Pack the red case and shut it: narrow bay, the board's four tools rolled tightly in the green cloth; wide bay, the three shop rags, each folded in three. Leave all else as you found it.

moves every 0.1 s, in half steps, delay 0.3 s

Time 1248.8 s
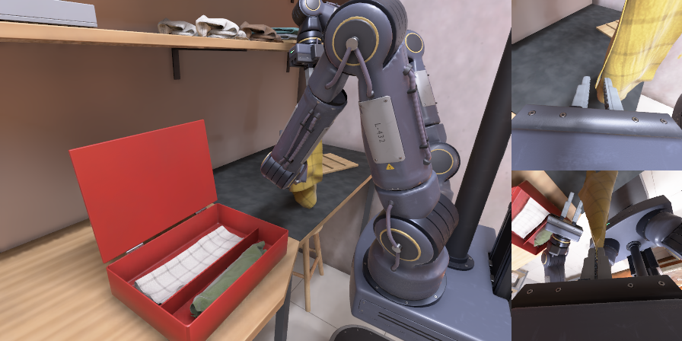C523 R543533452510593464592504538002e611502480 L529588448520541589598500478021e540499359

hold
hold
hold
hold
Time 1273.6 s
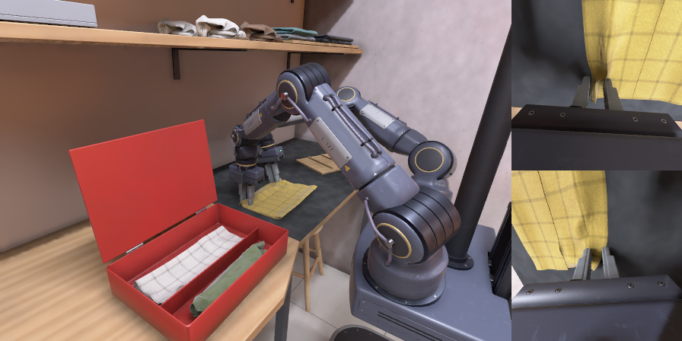C523 R524622506526595482422532554014e583545506 L498623464502600498582497443017e528523407

R505500497500500500497 L506500494500500500497
R503500498500500500500 L507500496
R504500495501500502497 L507500496500500500497
L506500494
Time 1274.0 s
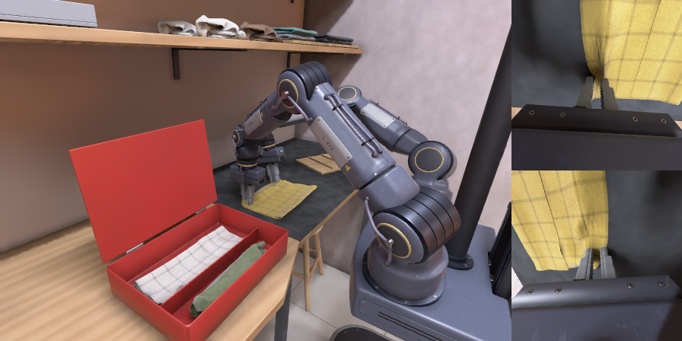C523 R524622506526595483422531554006e584544506 L498623464502600498582497443009e528522406

R505498497501500502500 L506500494
R505500497 L507500496
R505500497501500502500 L507500496
hold
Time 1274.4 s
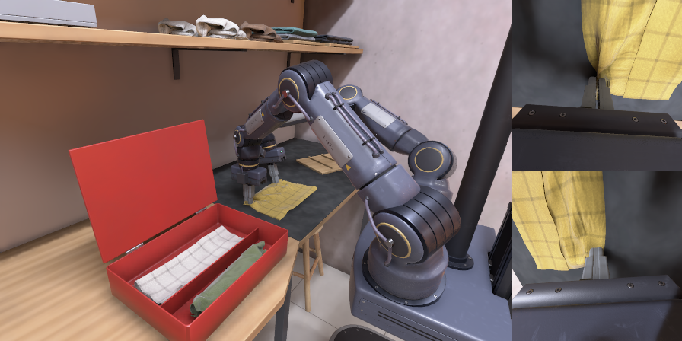C523 R525622505525595483422530554000e585543506 L499623463502600498582497444003e529522406

hold
hold
hold
hold
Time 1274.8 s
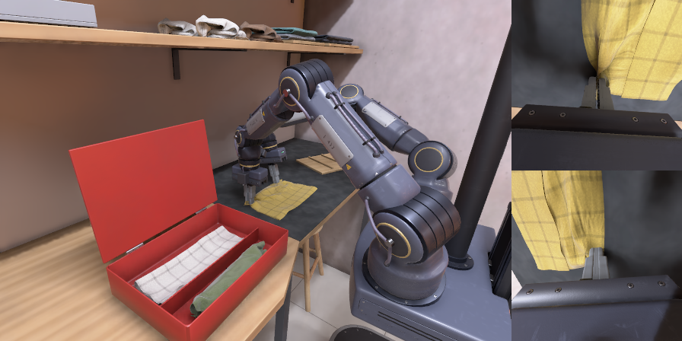C523 R525622505524596483421529554000e586543507 L500623463502600498582497444003e529521406

R501500497
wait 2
R502500499
hold
R502498499501500502507
R502492499503500505500
R501484497506500508509
R501478497507500510500
R501478497507500510509
R502480499507500510500
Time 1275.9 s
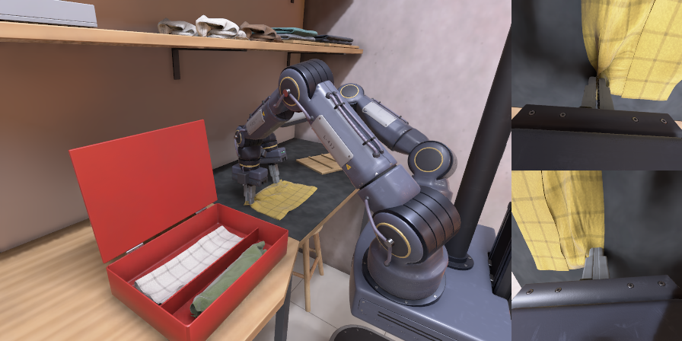C523 R525622505523596484421528554000e586542507 L500623463502600498582497444003e529521406

R503484498507500510510e519486504
R505486497507500510500
R505486497507500510509
R503486498507500510500
